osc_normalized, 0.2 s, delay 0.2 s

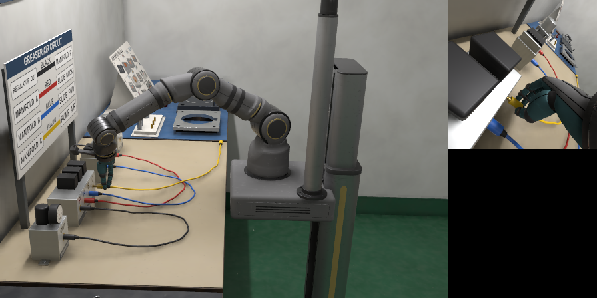R 555 118 870, 7 13 -99, -5 -99 -14, 7, tips 8 33 103, 20 52 105, 4 52 105. Base. Camera 195 1597 1558, 0 -94 -35, -100 -1 3

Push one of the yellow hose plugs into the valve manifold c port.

[-0.005, 0.003, 0.002, 0.000, 0.000, 0.000, 1.00, 0.000, -0.017, 0.008, -0.001, 0.012, 0.010, 0.001, 0.010, 0.011, 0.000, 0.000, 0.000]
